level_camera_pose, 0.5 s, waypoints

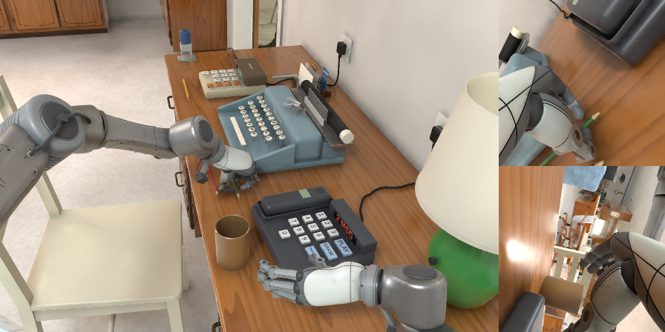R 86 632 556, -43 37 82, -90 -10 -43, 91, tips 10 -3 134, 25 105 135, 7 104 136, -11 105 132. L -20 708 889, -7 96 27, -97 0 -24, 6, tips 17 -35 122, 18 -67 123, 7 -47 80, -11 -44 71. Camera 713, 1 58 81, 100 -2 0
R522658389457537582410490457091t500500500i500500500m500500500r500500500 L495677472493596527403500476006t500500500i500500500m500500500r500500500

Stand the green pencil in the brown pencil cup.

R522658389457537582410490457090 L495677472493596528403499477000t501491501i501508501
